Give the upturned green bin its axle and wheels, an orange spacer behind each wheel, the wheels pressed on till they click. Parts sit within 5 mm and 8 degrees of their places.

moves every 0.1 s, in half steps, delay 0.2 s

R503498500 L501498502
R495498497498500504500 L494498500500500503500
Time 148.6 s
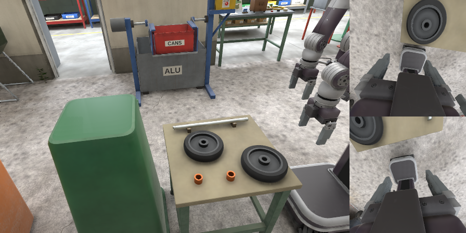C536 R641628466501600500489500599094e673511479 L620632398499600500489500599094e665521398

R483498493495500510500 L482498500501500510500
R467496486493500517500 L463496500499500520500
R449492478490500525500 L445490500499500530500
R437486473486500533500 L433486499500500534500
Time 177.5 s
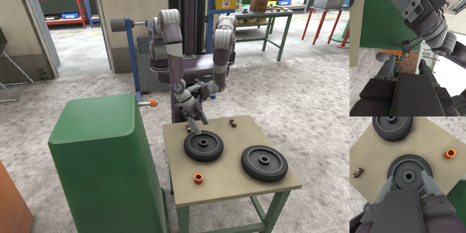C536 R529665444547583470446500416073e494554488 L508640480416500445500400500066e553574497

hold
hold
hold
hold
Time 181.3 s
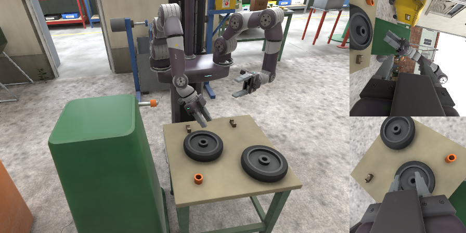C536 R532655444551581471444506417050e493547491 L568623471416500445500400500072e609556513

R496556498495496507500
R497544500495498504500
R496528501497500503500
R496512501
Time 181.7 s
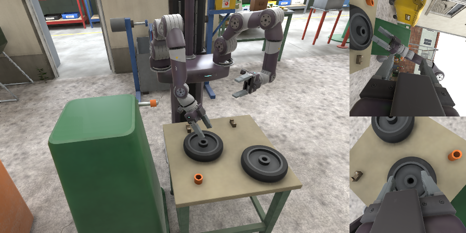C536 R531667443548583471446501416072e496557487 L568623471416500445500400500072e609556513

hold
hold
hold
hold
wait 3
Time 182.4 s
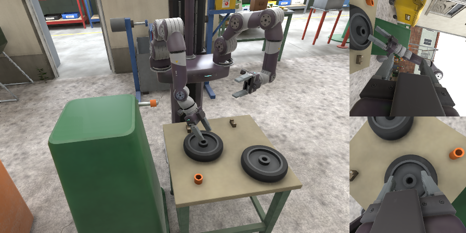C536 R531669443547583470446500416072e496558486 L568623471416500445500400500072e609556513

hold
R498512501
R498528501
R498544501
R498552501
R498548504
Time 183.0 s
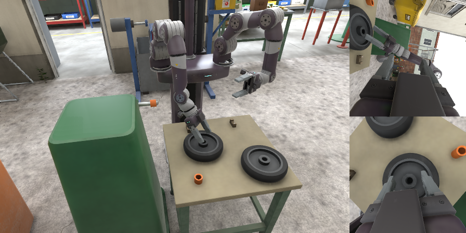C536 R531675443547583470446500416072e496563484 L568623471416500445500400500072e609556513

R497534503
R497518503
R498506501
R498502501500500500460
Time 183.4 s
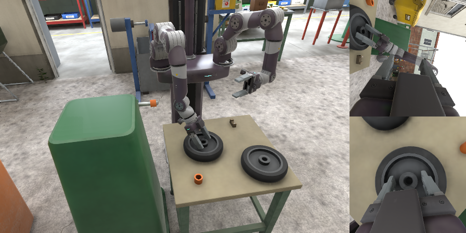C536 R531683443547583470446500416071e497570482 L568623471416500445500400500072e609556513

R498502501500500500460
R500502503500500500460
R498502501500500500490 L497498500
R498502501500500500490
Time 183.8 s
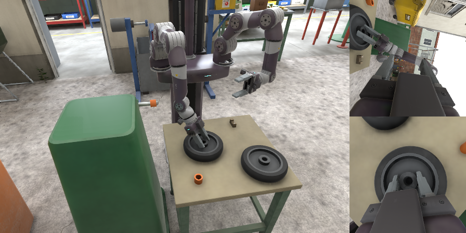C536 R531683443548583470446500416048e497570482 L568623471416500445500400500072e609556513

R498502501500500500490
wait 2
R498496501
R498488501
R500476500
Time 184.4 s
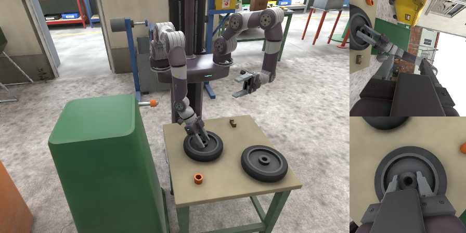C536 R531683443548583470446500416048e497570482 L568623471416500445500400500072e609556513

R500464500
R500466500
R498474501
R498484501500500500500
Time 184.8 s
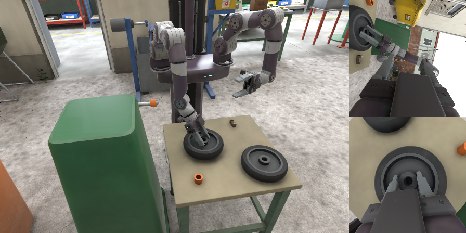C536 R531679443547583470446500416048e497566483 L568623471416500445500400500072e609556513

hold
hold
hold
hold
R498478504500500497500
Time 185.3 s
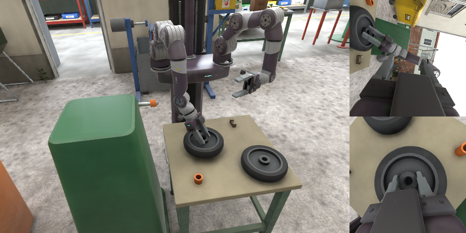C536 R531677443547583470446500416048e497565483 L568623471416500445500400500072e609556513

R500460506502502496500
R502442506505506490500
R504432510511508482500
R505430512515512474500
